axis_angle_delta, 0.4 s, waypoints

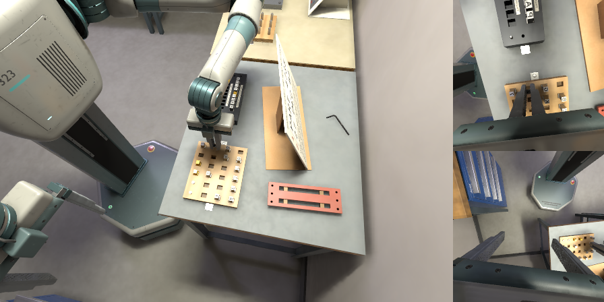R 393 -261 1074, 0 0 -100, 0 100 0, 128. L 464 146 833, 0 0 -100, 97 26 0, 11. Base. Camera 701 -162 1540, -24 38 -89, 89 44 -5

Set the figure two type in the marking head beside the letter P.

right position: 0.0 0.1 0.0
left position: 0.0 0.1 2.3; rotation: 0.82 0.32 0.48 0.3; gripper: 0.8
base: 0.0 0.0 0.0
